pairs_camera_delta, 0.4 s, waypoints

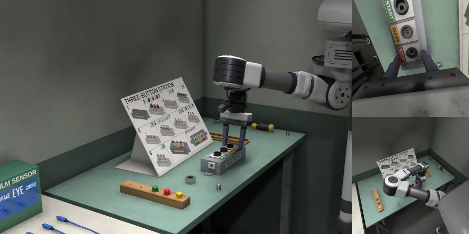R 212 100 1838, -10 99 10, -83 -14 54, 55. Camera 675, -1 -96 -28

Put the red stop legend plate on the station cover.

position x=+0 y=+2 z=+1 rotation rx=+0.0 ry=+0.4 rz=+0.1 grip=+15
